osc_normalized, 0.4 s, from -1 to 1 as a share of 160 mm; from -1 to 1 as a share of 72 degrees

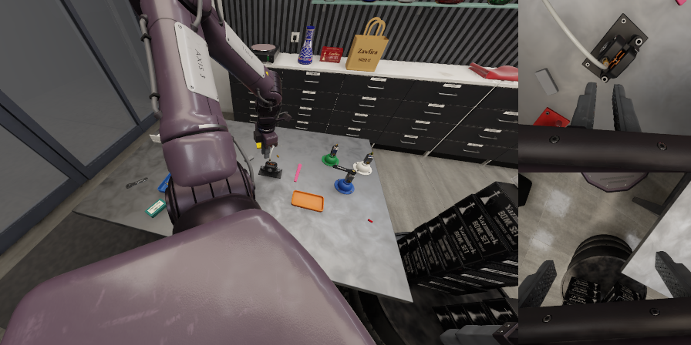R 295 -86 317, 0 0 -100, 0 100 0, 110. L 307 559 114, 0 0 -100, -2 -100 0, 17. Base. Head 68 49. Camera 83 75 604, 25 61 -75, 93 -38 0

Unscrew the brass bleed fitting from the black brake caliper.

[0.002, 0.002, 0.000, 0.000, 0.000, 0.000, -1.00, 0.090, 0.004, -0.182, 0.000, 0.000, 0.000, 0.68, 0.000, 0.000, 0.000, 0.000, 0.000]
